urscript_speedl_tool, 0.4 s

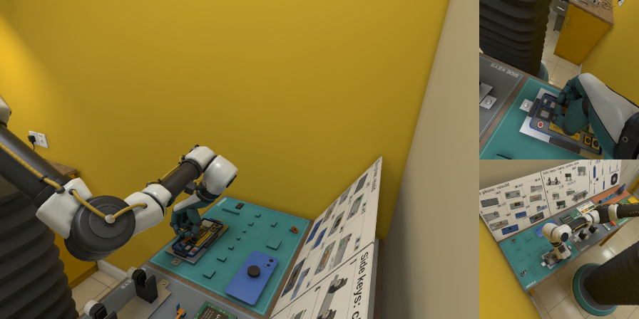R -149 489 617, -4 96 -29, -86 12 49, 0, tips 18 36 106, 19 55 108, 6 43 74, -10 40 66, -21 39 60. Base. Camera 521, 0 37 93, 100 -1 0

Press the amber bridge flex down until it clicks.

speedl(in_tool([-0.020, 0.001, -0.001, -0.07, -0.14, -0.01]), a=5)
rq_move(254)
set_thumb([0.000, 0.005, -0.001])
set_index([0.000, -0.006, -0.002])
set_middle([0.000, 0.002, 0.000])
set_ring([0.000, 0.000, 0.000])
set_little([-0.001, 0.002, -0.001])
set_base([0.000, 0.000, 0.000])
